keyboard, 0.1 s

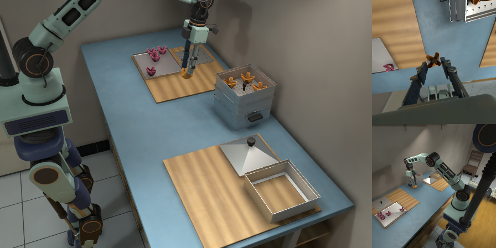R 9 780 1278, -20 97 -10, 47 0 -88, 43. Base. Camera 1822, 0 65 76, 100 0 0

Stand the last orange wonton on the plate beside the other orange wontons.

> d16 r14 s12 i2 l3 x3
